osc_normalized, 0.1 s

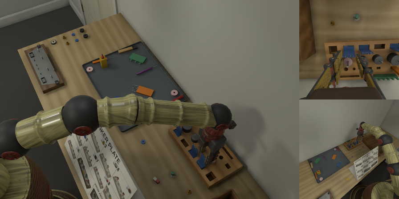R 848 -58 121, 0 0 -100, -30 95 0, 37. Base. Camera 532 -506 1196, 12 57 -81, 98 -22 -1

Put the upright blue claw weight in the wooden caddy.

[-0.004, 0.002, -0.031, 0.000, 0.000, 0.000, 0.60, 0.000, 0.000, 0.000]
